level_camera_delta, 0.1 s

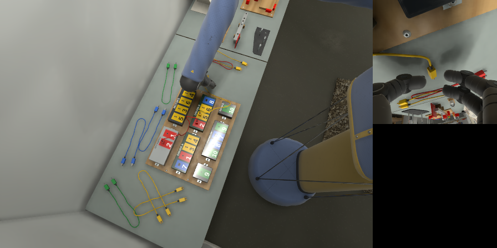R 52 1120 661, 23 81 54, -73 -22 65, 29, tips 0 -27 159, 15 25 160, -15 25 160. Base. Camera 2005, -5 95 32, 100 5 0

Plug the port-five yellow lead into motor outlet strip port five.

R500501501500500500501t500500500i500500500m500500499 B500500500
